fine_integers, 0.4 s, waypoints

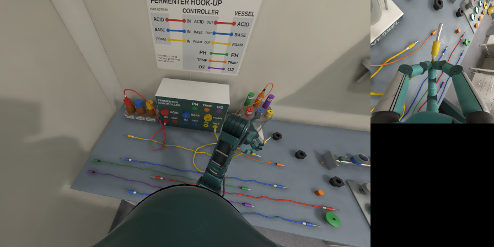R 389 -302 153, -19 -62 -76, -97 -1 25, 2, tips 0 -11 153, 8 4 153, -7 4 152. Base. Camera 105 -1 695, 61 -1 -79, -1 -100 0
38872,-30162,15340,18318,-16678,3847,199,0,-1053,15258,758,438,15279,-745,430,15220,0,0,0

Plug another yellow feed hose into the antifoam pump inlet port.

36867,-22742,17023,17013,-13936,4663,2127,0,1270,13849,-1986,-1172,13077,1853,-1069,13220,-3,0,3
